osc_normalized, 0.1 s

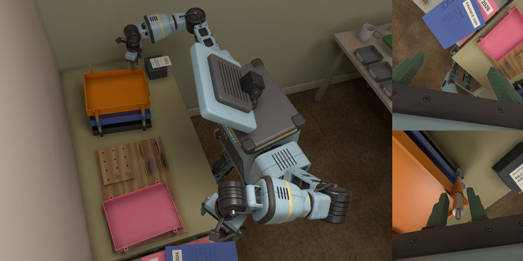R 296 -637 237, 0 1 -100, -63 -78 -1, 32. L 358 371 569, 1 -1 -100, 45 -89 1, 110. Base. Camera 649 627 1611, -29 -47 -83, -91 42 8

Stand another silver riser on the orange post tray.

[0.000, 0.000, 0.029, 0.000, 0.000, 0.000, 0.42, 0.000, 0.000, 0.000, 0.000, 0.000, 0.000, -1.00, 0.000, 0.000, 0.000]
